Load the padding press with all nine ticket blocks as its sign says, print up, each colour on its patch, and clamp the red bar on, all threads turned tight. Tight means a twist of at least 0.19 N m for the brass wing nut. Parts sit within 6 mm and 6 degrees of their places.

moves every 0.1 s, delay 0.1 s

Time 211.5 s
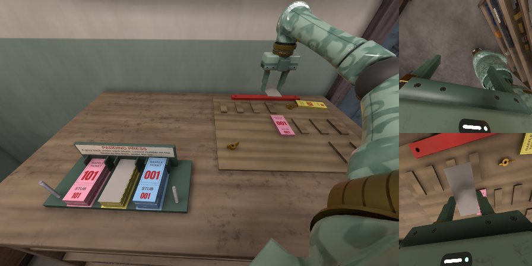C541 R565563388501600501600499498049e598529327 L394582206500600500580500561110e400549137 E463541

R455499469
R454500469
R454500469
R455501469500500501500
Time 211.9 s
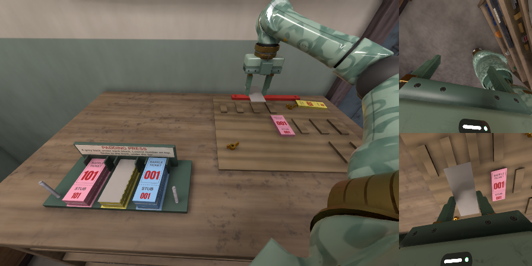C541 R546563375501600500600499498049e596528328 L394582206500600500580500561110e400549136 E463541

R455500469
R455500469
R454500469
R455501469
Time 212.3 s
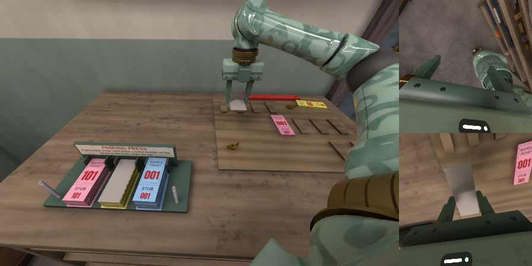C541 R527563361501600501600499498049e589524331 L394582206500600500580500561110e400549136 E463541

R455500469
R455500469e471486509
R455500469e468485508
R455500469
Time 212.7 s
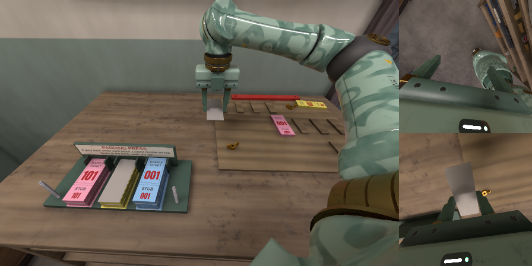C541 R507563348501600500600499498049e576519335 L394582206500600500580501561110e400549136 E463541

R455500469
R455500469
R455500470
R455500470
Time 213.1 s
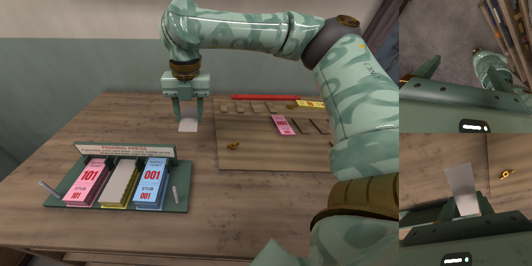C541 R488563334501600500600499498049e558513337 L394582206500600500580501561110e400549136 E463541

R455500469500501502500
R455500469
R455500469
R455500469
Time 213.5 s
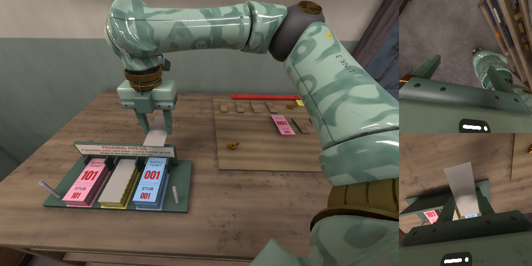C541 R469563321500600500600500497049e538509334 L394582206500600499580501561110e400549136 E463541

R455500469e452499486
R455500470
R456500470
R455500469
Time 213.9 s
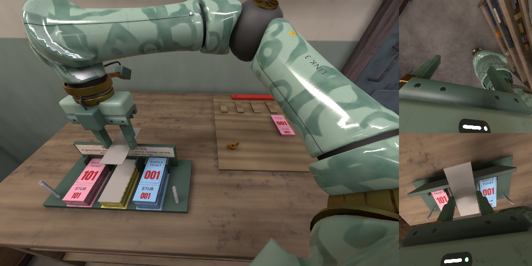C541 R450563308501600500600499497049e518508326 L394582206500600499580501561110e400549136 E463541

R456502471
R462515478
R471527487
R484530497
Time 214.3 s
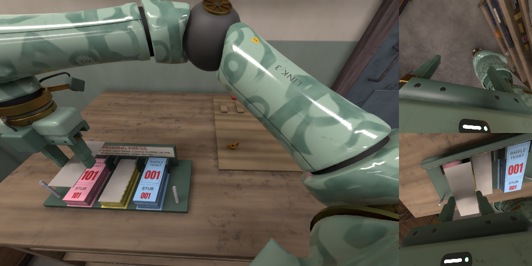C541 R433567297501600500600499497049e502512316 L394582206500600500580500561110e400549137 E463541

R495526503
R500515503
hold
hold
